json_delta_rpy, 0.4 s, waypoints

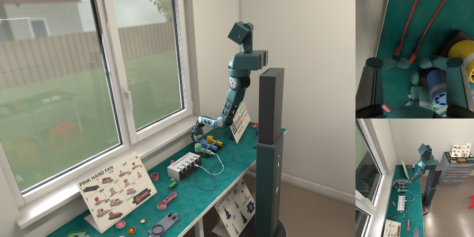R 522 -176 795, 2 0 -100, -99 17 -2, 24, tips 0 -20 137, 17 10 136, -18 10 136. Base. Camera -493 1473 1803, 55 -75 -37, -83 -55 -10

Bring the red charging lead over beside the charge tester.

{"arm": {"position": {"x": 1.0, "y": -1.6, "z": -28.7}, "grip": 0.17, "thumb": {"thumb_x": 0.0, "thumb_y": -0.2, "thumb_z": 0.4}, "index": {"index_x": -0.3, "index_y": -0.1, "index_z": -0.3}, "middle": {"middle_x": 0.0, "middle_y": 0.0, "middle_z": -0.2}}}
